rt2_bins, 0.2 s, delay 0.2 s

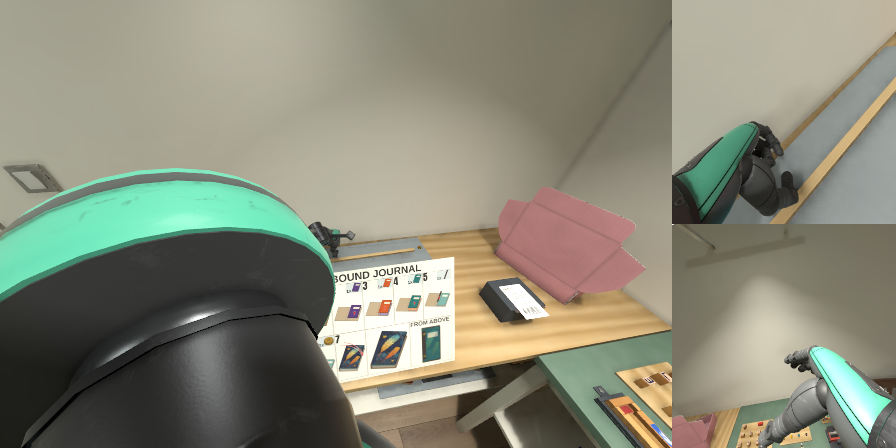R 374 -425 723, 68 43 -60, 67 -71 24, 96, tips 15 -12 123, 21 106 124, 4 106 125, -13 107 122, -28 104 102. L 400 635 36, 16 -5 -99, -66 -75 -8, 14, tips 18 -27 107, 17 -67 108, 7 -44 74, -10 -40 66, -21 -39 59. Base. Head 58 38. Camera 42 75 694, 42 67 -62, 85 -53 0

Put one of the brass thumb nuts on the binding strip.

0 128 128 128 128 128 128 0 128 128 128 128 128 128 128 128 128 128 128 128 128 128 128 128 128 128 128 128 128 219 128 128 128 128 128 128 128 128 128 128 128 128 128 128 128 153 120 125 128 128
